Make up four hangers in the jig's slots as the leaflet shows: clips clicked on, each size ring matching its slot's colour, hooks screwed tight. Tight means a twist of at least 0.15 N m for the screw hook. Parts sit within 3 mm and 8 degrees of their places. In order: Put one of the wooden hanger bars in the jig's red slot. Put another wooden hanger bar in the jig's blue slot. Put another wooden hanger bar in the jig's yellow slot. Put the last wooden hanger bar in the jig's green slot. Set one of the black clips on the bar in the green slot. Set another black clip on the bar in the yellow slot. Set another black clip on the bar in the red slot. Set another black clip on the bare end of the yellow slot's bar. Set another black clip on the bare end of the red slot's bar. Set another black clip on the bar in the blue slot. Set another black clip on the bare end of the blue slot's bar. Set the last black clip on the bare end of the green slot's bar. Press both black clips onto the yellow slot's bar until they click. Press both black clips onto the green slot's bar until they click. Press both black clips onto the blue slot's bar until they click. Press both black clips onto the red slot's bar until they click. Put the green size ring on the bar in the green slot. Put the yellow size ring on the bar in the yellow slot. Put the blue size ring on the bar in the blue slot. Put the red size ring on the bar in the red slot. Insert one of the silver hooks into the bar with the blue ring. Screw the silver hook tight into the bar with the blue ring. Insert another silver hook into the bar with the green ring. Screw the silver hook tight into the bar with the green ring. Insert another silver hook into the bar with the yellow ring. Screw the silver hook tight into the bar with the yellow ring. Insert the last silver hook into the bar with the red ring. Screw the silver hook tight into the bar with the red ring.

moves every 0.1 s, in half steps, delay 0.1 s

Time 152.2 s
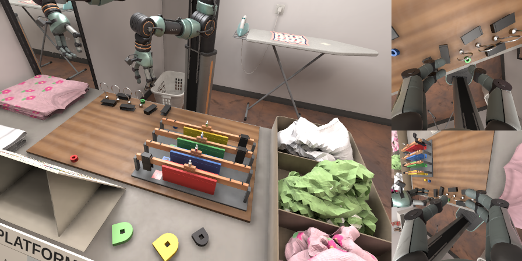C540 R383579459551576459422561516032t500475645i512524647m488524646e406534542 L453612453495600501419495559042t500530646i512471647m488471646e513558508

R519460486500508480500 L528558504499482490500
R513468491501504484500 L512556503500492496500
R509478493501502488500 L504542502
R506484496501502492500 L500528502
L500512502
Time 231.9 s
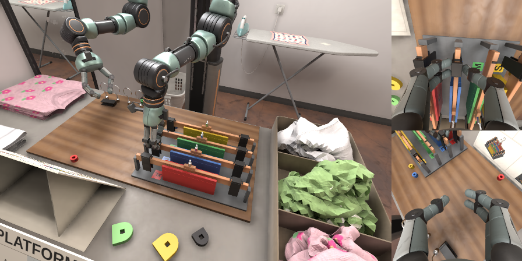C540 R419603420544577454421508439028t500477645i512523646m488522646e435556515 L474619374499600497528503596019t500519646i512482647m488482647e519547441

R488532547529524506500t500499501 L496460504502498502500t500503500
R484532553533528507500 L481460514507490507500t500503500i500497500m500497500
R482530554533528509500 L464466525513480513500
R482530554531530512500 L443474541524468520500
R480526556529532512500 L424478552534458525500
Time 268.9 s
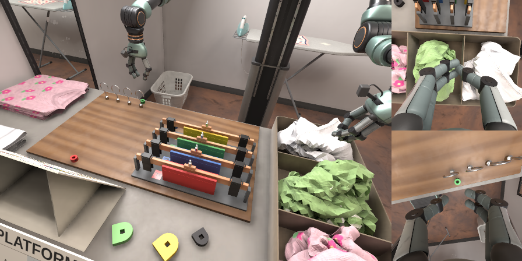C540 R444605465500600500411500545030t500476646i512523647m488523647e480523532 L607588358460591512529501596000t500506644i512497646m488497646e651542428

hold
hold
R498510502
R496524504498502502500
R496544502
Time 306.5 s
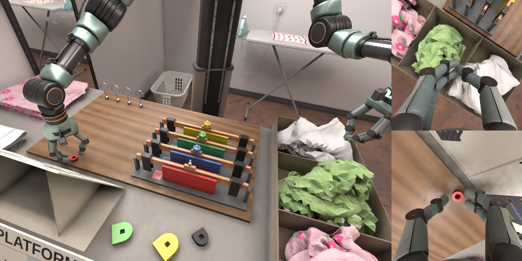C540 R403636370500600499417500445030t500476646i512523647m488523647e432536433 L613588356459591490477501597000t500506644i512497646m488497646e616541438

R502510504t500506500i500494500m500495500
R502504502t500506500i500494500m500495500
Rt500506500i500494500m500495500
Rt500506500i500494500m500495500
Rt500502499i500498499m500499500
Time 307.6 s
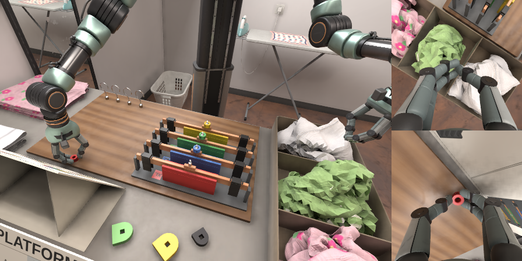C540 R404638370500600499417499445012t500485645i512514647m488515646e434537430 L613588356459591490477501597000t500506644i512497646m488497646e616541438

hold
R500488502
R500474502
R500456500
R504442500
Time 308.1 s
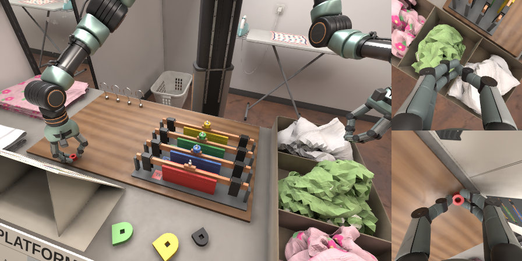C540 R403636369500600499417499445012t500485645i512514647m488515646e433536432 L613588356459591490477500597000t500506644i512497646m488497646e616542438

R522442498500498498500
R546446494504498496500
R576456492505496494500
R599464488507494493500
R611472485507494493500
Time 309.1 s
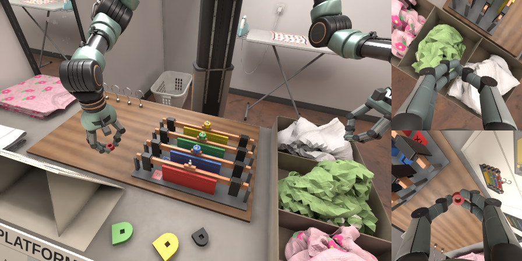C540 R444614362505600507421508439012t500485645i512514647m488515646e437541437 L613588356459591490477501597000t500506644i512497646m488497646e616542438

R614462475498502502500
R612464473496502502500
R612466473496504502500
R610466475496506504500
R610464475494506504500
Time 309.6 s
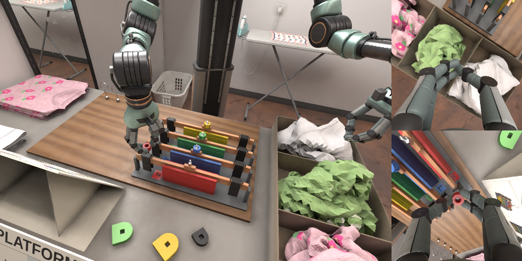C540 R478604354502600504419505441012t500485645i512514647m488515646e465551429 L613588356459591490477501597000t500506644i512497646m488497646e616542438

R599466478496504502500
R587478483496504500500
R571494488496504502500
R546516494496504502500
R526532498
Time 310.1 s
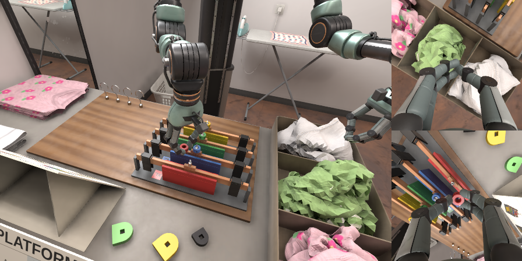C540 R501599349500600501417500445012t500485645i512514647m488515646e485552426 L613588356459591490477501597000t500506644i512497646m488497646e616542439

R510536503
R500524502
R498512502
hold
hold
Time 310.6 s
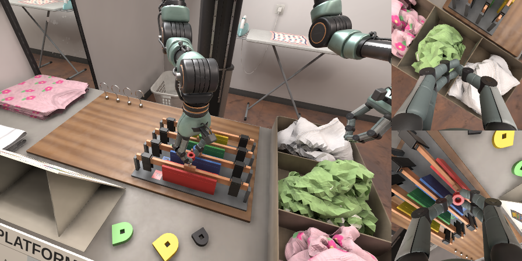C540 R504606348500600500416500445012t500485645i512514647m488515646e486552426 L613588356459591490477501597000t500506644i512497646m488497646e616542439

R500498502
hold
R500500502
R500502500
R500506500
R498508502
R498510502
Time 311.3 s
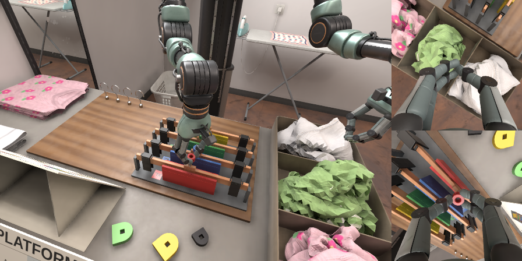C540 R504607348500600500416500445012t500485645i512514647m488515646e487552426 L613588356459591490477501597000t500506644i512497646m488497646e616542439

R500510502
R500510502
R500510502
R498510502
R500508502
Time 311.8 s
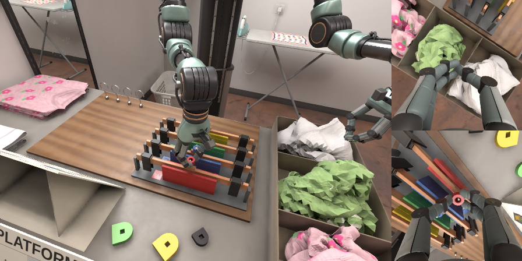C540 R504610348500600500416500445012t500485645i512514647m488515646e487552426 L613588356459591490477501597000t500506644i512497646m488497646e616542439

R500510502
R500510502
hold
hold
hold
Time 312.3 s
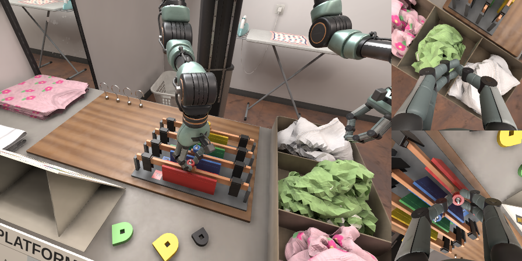C540 R504613348500600500416500445012t500485645i512514647m488515646e487552426 L613588356459591490477501597000t500506644i512497646m488497646e616542438

Rt500505498i500496498m500497499
Rt500499500i500499500m500499500
Rt500498500i500501500m500501500
Rt500497500i500503500m500503500
Rt500497500i500504500m500504500
Rt500496500i500506500m500505500
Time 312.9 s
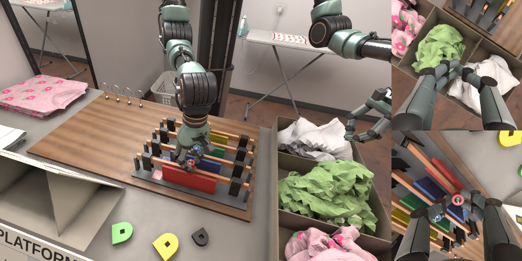C540 R504613348500600500416500445017t500482646i512516647m488517646e487552426 L613588356459591490477501597000t500506644i512497646m488497646e616542439

hold
Ri500502500m500501500
hold
hold
R498494502
R498486502
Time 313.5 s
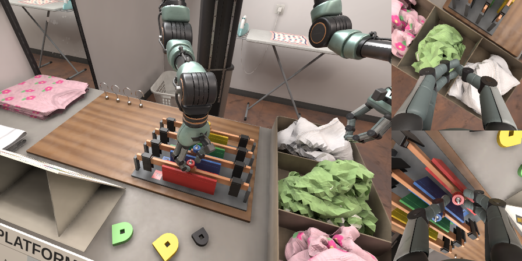C540 R504613348500600500416500445024t500479646i512520647m488520646e487552426 L613588356459591490477501597000t500506644i512497646m488497646e616542439

R498474504t500498500i500502500m500502501
R498462504
R492456505500496500500m500501500
R479458510500490500500
R457472517498478500500
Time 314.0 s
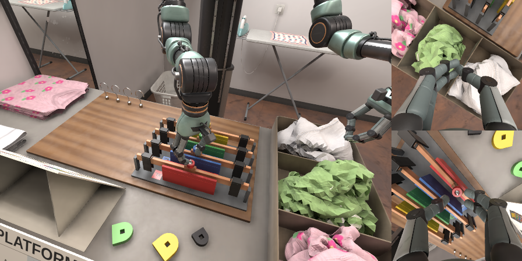C540 R503604349500600500418500443028t500477646i512522647m488522647e486552427 L613588356459591490477501597000t500506644i512497646m488497646e616542439

R434494527498462500500
R415512541498448500500
R404524550498436502500
R402526558498428502500
R403522566498420502500
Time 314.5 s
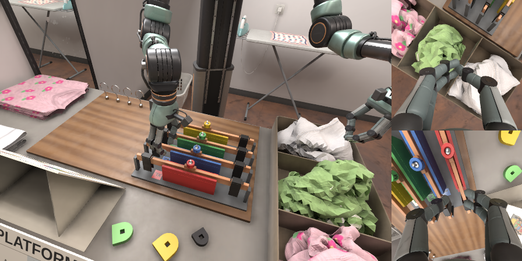C540 R482606358500600497451498413028t500477646i512522647m488522647e467554436 L613588356459591490477501597000t500506644i512497646m488497646e616542439

R407514570500412502500
R421506571502412502500
R441500563502420502500
R456496556504432502500
R471494542504448500500
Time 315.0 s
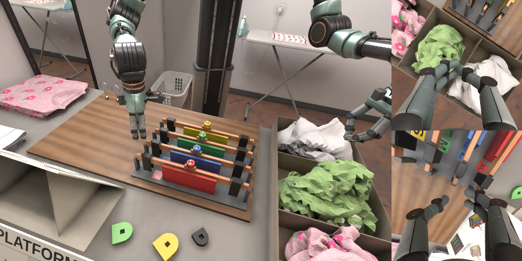C540 R459609377500600498532498405028t500477646i512522647m488522647e435543454 L613588356459591490477500597000t500506644i512497646m488497646e616541438

R486496527504466498500
R493496517502482500500
hold
hold
R502498502500500500500
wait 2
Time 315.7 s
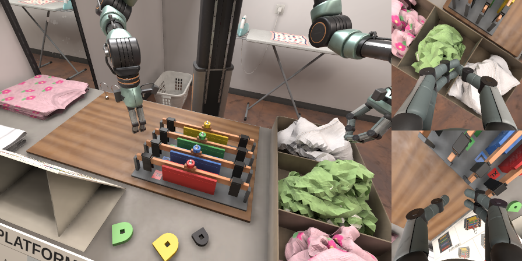C540 R457608381500600500548500412028t500477646i512522647m488522647e430540456 L613588356459591490477501597000t500506644i512497646m488497646e616541438

B499500497
B494500487
B488499472
B482499458
B477499447
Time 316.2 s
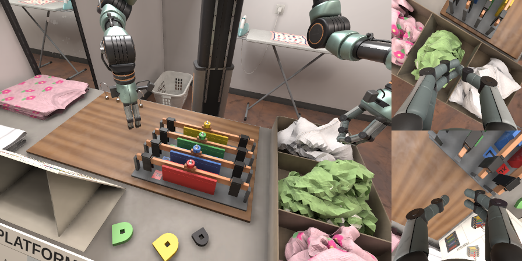C540 R449608391500600500541500409028t500477646i512522647m488522647e427540468 L602589354458591493485500599000t500506644i512497646m488497646e611542437

B472499437
B470500432
B469500428
B470500429
B471500432
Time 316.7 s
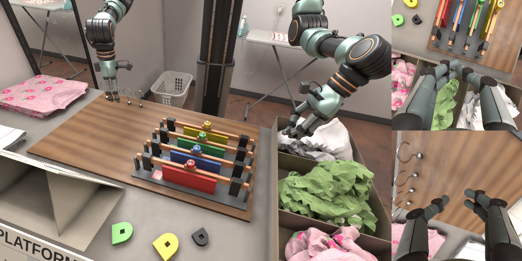C540 R425608429500600500519500402028t500477646i512522647m488522647e422540504 L566588358458591503508501600000t500506644i512497646m488497646e596542435

B473500437
B478499447
B483499459
B489499474
B495500488
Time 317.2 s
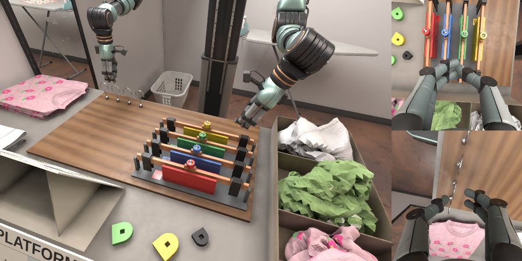C540 R413608465500600499499499400028t500477646i512522647m488522647e426540541 L537588367460591511528501596000t500506644i512497646m488497646e580541436

hold
hold
hold
hold
hold
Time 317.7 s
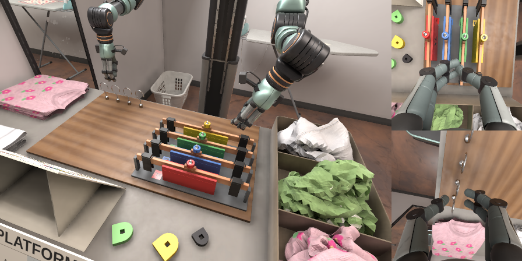C540 R413608465500600500498500400028t500477646i512522647m488522647e427540544 L535589366460591512529500596000t500506644i512497646m488497646e579541437

R500510504
R502522502
R504524500
R502520500500498502500
hold
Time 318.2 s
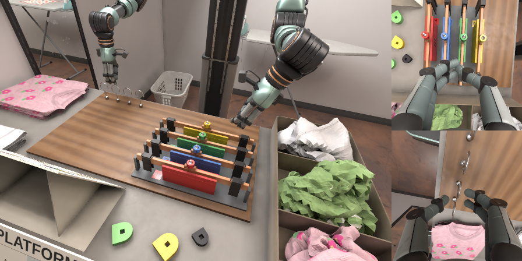C540 R413613466500600500498500400028t500477646i512522647m488522647e429542543 L535588367460591512529500596000t500506644i512497646m488497646e579541437

R502502502500500500500
R502498504
hold
R500500502
R502512500
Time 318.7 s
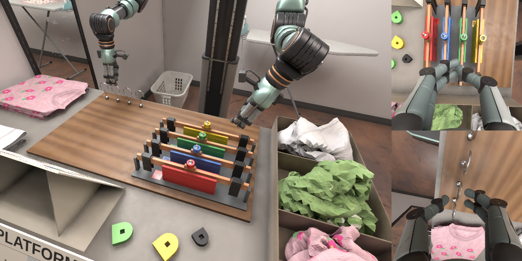C540 R413614466500600500499500400028t500477646i512522647m488522647e430543543 L535588367460591512529501596000t500506644i512497646m488497646e579541437

R502528498498500500500
R502550500
R502566502
R502566502
R502558500
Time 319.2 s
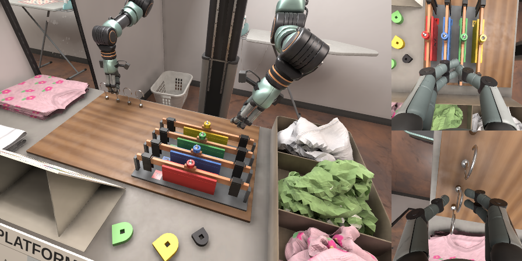C540 R413627466500600499498499400028t500477646i512522647m488522647e436547540 L535588367460591512529501596000t500506644i512497646m488497646e579541437

R500544502
R500534502t500505500i500495500m500496500
R502522502t500506500i500494500m500495500
R502514502i500494500
Rt500506500i500494500m500495500
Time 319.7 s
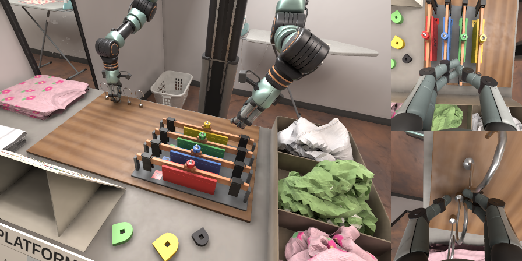C540 R413637466500600499499499400020t500481646i512518647m488518647e441551536 L535588367460591512529501596000t500506644i512497646m488497646e579541437

Rt500506500i500494500m500495500
Rt500506500i500494500m500495500
Ri500495499m500495500
Rt500503498m500498499
Rt500507496i500494497m500495498
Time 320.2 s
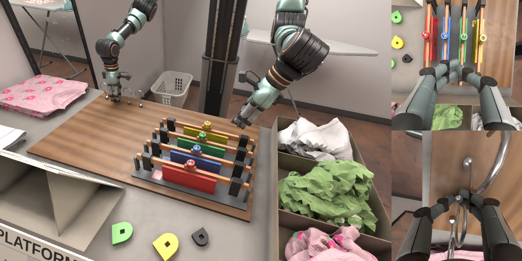C540 R413637466500600499499499400008t500487646i512512647m488513647e441551535 L535588367460591512529501596000t500506644i512497646m488497646e579541437

R502496502t500510495i500492496m500494497
R502486502m500493497
R500472502t500510495i500491496m500491496
R500454498t500512495i500490496m500491496
R499442492500502500500t500510496i500491497m500492497
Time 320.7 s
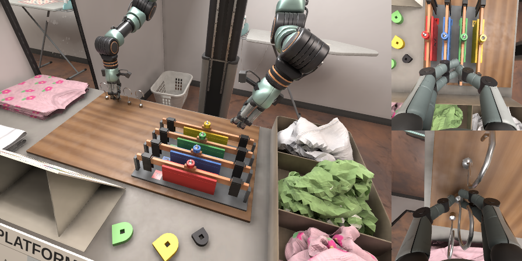C540 R413633466500600499498499400005t500489644i512511646m488512646e440550537 L535588367460591512529501596000t500506644i512497646m488497646e579541437

R498440474500508500500t500508497i500493497m500494498
R496450456500514500500
R500466430498520502500
R507480407498524502500
R516482394500524500500
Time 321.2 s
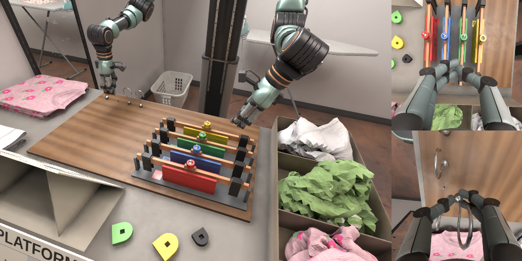C540 R412621453499600498486498401005t500489645i512511646m488512646e438550531 L535588367460591512529501596000t500506644i512497646m488497646e579541437

R523480392500520498500
R532474395500516498500 L502498502
R538466395500514500500
R542460402500512500500
R545458408500510500500
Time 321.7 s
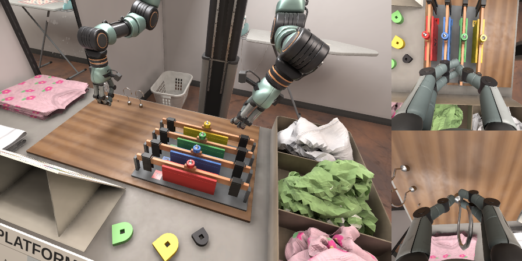C540 R421613421500600499469499405005t500489645i512511646m488512646e449551496 L535588366460591512529501596000t500506644i512497646m488497646e579542437

R545454414500506500500
R546452422502504500500
R539454437502504500500
R532460453
R524472470
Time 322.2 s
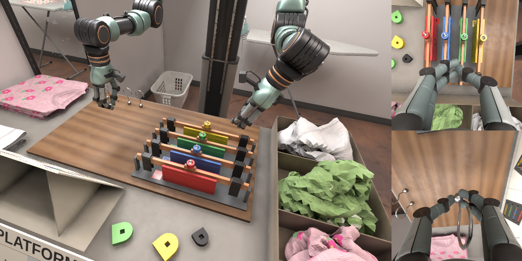C540 R432602401501600501464501407005t500489645i512511646m488512646e456544477 L536588366460591512529501596000t500506644i512497646m488497646e579542437

R515482483
R507490493
hold
hold
hold
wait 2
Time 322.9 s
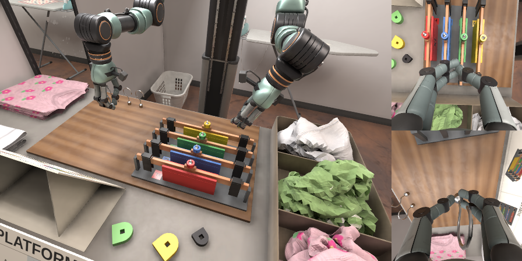C540 R434600398501600500464500407005t500489645i512511646m488512646e458542474 L536588366460591512529501596000t500506644i512497646m488497646e579542437

R498498504
hold
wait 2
B501504503
B502515514
B503530528
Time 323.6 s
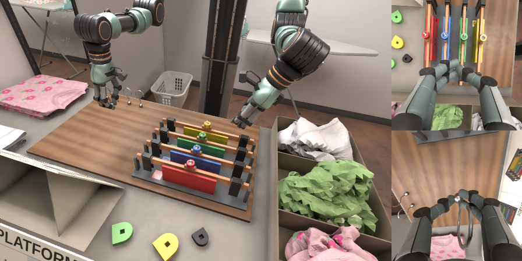C540 R435600397501600500465500406005t500489645i512511646m488512646e461543472 L537588366460591511528501596000t500506644i512497646m488497646e583542437

B503542539
B504551547
B504555551
B504555551
B504549546
